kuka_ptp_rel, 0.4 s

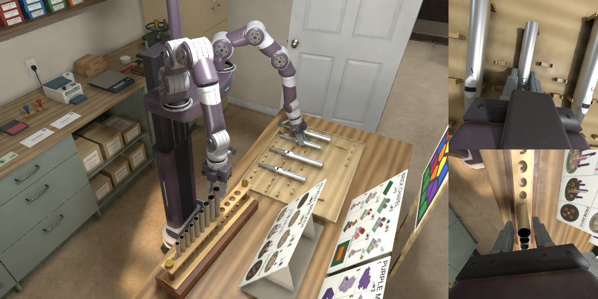R joints 32 32 26 102 -11 18 65, 372 -400 269, 1 -8 -100, 100 6 0, 41. L joints 25 68 53 48 -41 -15 18, 476 339 32, 42 0 -91, 1 -100 0, 25. Torso joints 980. Base. Camera 810 -1109 1147, -38 67 -63, 87 49 0

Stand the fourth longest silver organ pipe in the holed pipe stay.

R: PTP_REL {A1 0.02, A2 -0.50, A3 -0.19, A4 0.27, A5 0.27, A6 0.40, A7 -0.30}
R: GRIP(40.6)
L: PTP_REL {A1 -0.07, A2 -1.08, A3 0.51, A4 0.61, A5 0.20, A6 -0.03, A7 -0.14}
L: GRIP(17.6)
